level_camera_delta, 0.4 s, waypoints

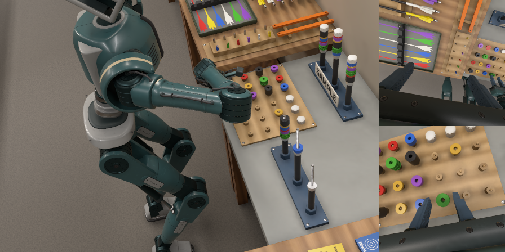R -13 1202 1244, 46 88 11, 21 2 -98, 44. L 27 873 1670, 0 100 0, 21 0 -98, 110. Base. Camera 2049, -11 72 69, 99 16 0

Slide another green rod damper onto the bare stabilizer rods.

R501529500500500500500 L500500500
